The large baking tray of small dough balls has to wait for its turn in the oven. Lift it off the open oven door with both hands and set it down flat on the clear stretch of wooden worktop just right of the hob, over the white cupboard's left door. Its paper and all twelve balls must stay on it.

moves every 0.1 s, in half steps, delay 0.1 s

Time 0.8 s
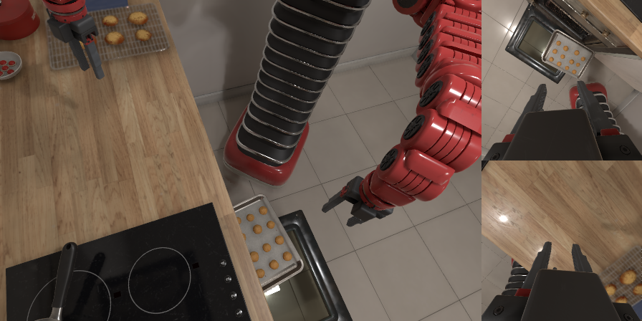C564 R422634365493599489415499552035e450569417 L568651287492600497414494551044e597582333

R515560382473530519500 L550512464493522519500
R521554395474528517500 L545512470494520518500
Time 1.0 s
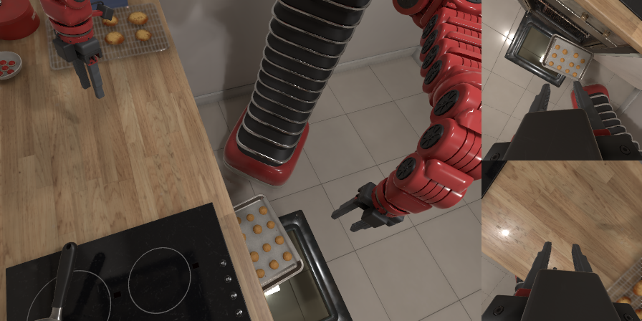C564 R423639355487598483420500559035e453572413 L572653284486599496418491556039e602584332

R525546408477526517500 L537510475495518516500
R530538425480524514500e530536469 L533506480495514513500e540500486
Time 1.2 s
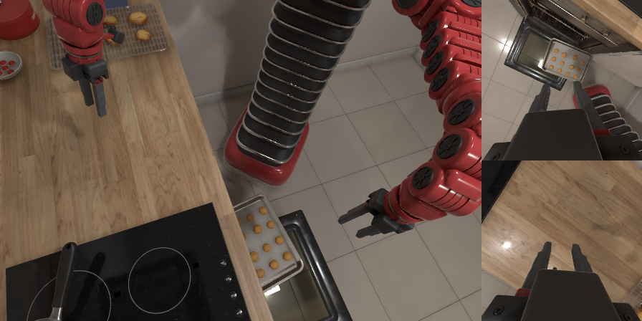C564 R424644346481596478424500565035e456574408 L575654281481598496422488561039e606586331

R536534445484522512500 L527504485496512511500
R539526456485520510500 L524500486496510511500
